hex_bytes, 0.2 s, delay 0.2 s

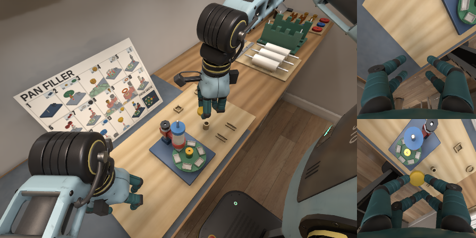R 73 372 317, 1 100 0, -10 0 100, 24, tips 18 -19 130, 19 21 130, -19 14 130, -19 6 124. L -147 428 99, -1 100 -1, 99 1 15, 40, tips 19 28 131, 19 -28 131, -19 -28 131, -19 28 131. Base. Camera 608, -3 79 61, 100 3 0

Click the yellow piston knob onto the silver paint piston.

8B37F18958087F77E5EB8800800800800800800800800800800800800800800800800800800A4E800800800800800800800800800800800800800800800
